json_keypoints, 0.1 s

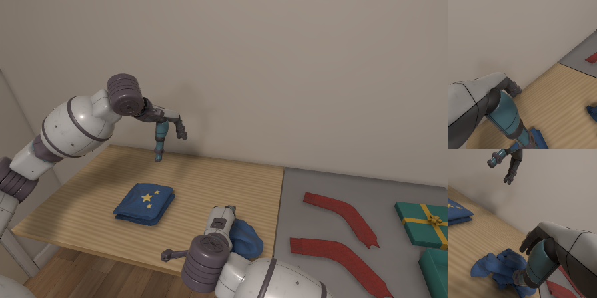R 665 -70 117, 39 7 -92, 91 15 39, 49, tips 21 23 153, 30 92 155, 6 94 154. L 807 181 285, 0 0 -100, -100 0 0, 119, tips 22 14 152, 30 -130 154, 6 -130 154. Camera 226 -302 752, 75 37 -56, 42 -91 -4
{"right": {"points": [618.5, -78.1, 226.9, 633.7, -75.2, 103.0, 696.4, -64.8, 130.2], "thumb": [21.4, 23.4, 153.1], "index": [29.6, 91.6, 154.5], "middle": [6.0, 94.3, 154.3]}, "left": {"points": [807.2, 181.4, 404.8, 737.7, 181.4, 284.8, 876.7, 181.4, 284.7], "thumb": [21.5, 13.6, 151.9], "index": [29.9, -129.6, 153.6], "middle": [5.8, -130.1, 154.5]}}

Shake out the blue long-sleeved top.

{"right": {"points": [616.5, -74.0, 217.8, 637.6, -69.7, 95.6, 694.0, -59.9, 122.0], "thumb": [21.4, 31.4, 152.1], "index": [29.6, 87.6, 153.5], "middle": [6.0, 91.3, 153.3]}, "left": {"points": [807.2, 181.5, 404.7, 737.6, 181.5, 284.8, 876.6, 181.5, 284.7]}}
